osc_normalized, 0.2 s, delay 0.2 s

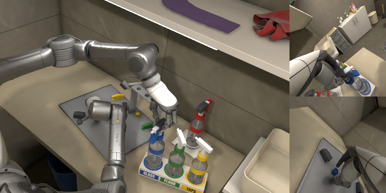R 582 242 30, 26 17 -95, 27 93 24, 18, tips 15 27 134, 17 75 136, 7 47 80, -10 43 72. L 618 -125 260, 12 -2 -99, -17 98 -4, 17, tips 15 -31 134, 25 -64 135, 7 -64 135, -11 -47 60. Base. Camera 29 -606 976, 55 55 -63, 76 -65 10

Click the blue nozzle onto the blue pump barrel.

[0.000, 0.000, 0.000, 0.000, 0.000, 0.000, 0.81, 0.003, 0.010, 0.000, 0.001, -0.021, 0.000, 0.000, 0.000, 0.000, 0.000, 0.000, 0.000, 0.000, 0.000, 0.000, 0.000, 0.000, 0.000, 0.96, 0.000, 0.000, 0.000, 0.000, 0.000, 0.000, 0.000, 0.000, 0.000, 0.000, 0.000, 0.000, 0.000, 0.000, 0.000]
